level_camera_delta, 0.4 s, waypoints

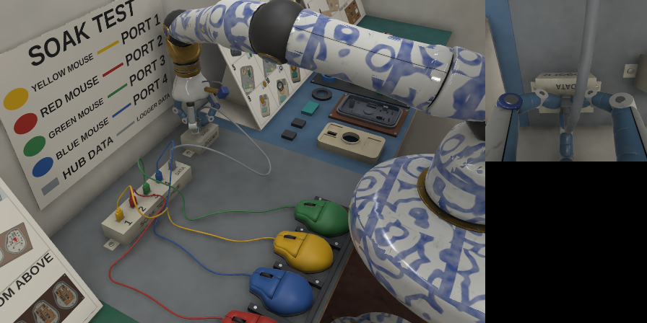R -112 633 876, 7 100 -5, -86 4 -51, 10, tips 0 -15 132, 14 7 132, -6 4 127. Base. Camera 675, 0 65 76, 100 0 0

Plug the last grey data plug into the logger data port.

R498505501500500500490t500510494i487493492m506496496 B500500500
